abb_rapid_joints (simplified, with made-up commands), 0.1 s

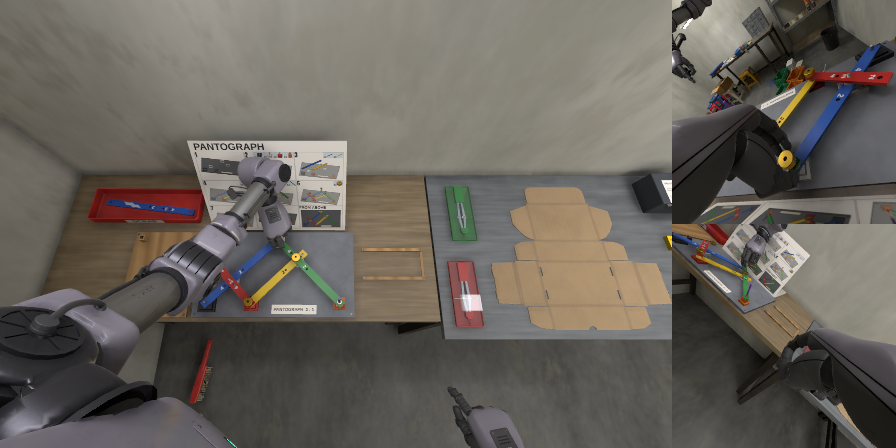R joints -38 27 131 41 -57 -34, 251 -269 166, 0 0 -100, 70 71 0, 0, tips 33 78 95, 26 110 121, 5 40 64, -11 37 59, -27 36 54. L joints 17 18 58 44 -103 -134, 366 368 48, 0 1 -100, 56 83 1, 29, tips 15 -25 124, 22 -69 126, 5 -68 125, -12 -42 56, -28 -39 51. Torso joints 623. Base. Head 35 68. Camera 207 33 939, 31 22 -93, 57 -82 0
T_ROB_R: MoveAbsJ [-38.5,27.4,130.9,40.8,-57.0,-33.8], v10, fine, tool0;
T_ROB_R: g_MoveTo 0.0;
T_ROB_R: Set_thumb [33.2,78.0,95.0];
T_ROB_R: Set_index [26.5,110.3,121.2];
T_ROB_R: Set_middle [5.0,39.8,64.1];
T_ROB_R: Set_ring [-11.2,37.0,58.7];
T_ROB_R: Set_little [-26.8,36.2,54.4];
T_ROB_L: MoveAbsJ [17.2,18.1,58.0,43.5,-102.9,-134.0], v10, fine, tool0;
T_ROB_L: g_MoveTo 29.1;
T_ROB_L: Set_thumb [15.3,-24.6,124.0];
T_ROB_L: Set_index [22.5,-69.1,125.5];
T_ROB_L: Set_middle [5.0,-68.2,125.4];
T_ROB_L: Set_ring [-11.7,-42.4,56.2];
T_ROB_L: Set_little [-27.6,-39.3,51.2];
Set_torso [622.6];
Set_base [0.0,0.0,0.0];
Set_head [35.0,67.9];

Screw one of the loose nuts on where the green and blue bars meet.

T_ROB_R: MoveAbsJ [-38.5,27.4,130.9,40.7,-57.0,-33.8], v10, fine, tool0;
T_ROB_R: Set_thumb [32.9,78.1,94.4];
T_ROB_R: Set_index [26.3,110.4,121.2];
T_ROB_R: Set_middle [5.0,40.0,64.7];
T_ROB_R: Set_ring [-11.1,37.1,58.6];
T_ROB_R: Set_little [-26.6,36.2,54.4];
T_ROB_L: MoveAbsJ [7.0,24.3,70.4,60.1,-88.3,-106.4], v800, fine, tool0;
T_ROB_L: g_MoveTo 28.0;
T_ROB_L: Set_thumb [15.3,-25.6,124.0];
T_ROB_L: Set_index [22.4,-67.6,125.5];
T_ROB_L: Set_middle [5.0,-68.4,125.3];
T_ROB_L: Set_ring [-11.7,-41.6,61.1];
T_ROB_L: Set_little [-27.6,-38.3,55.1];
Set_base [0.1,-0.2,0.0];
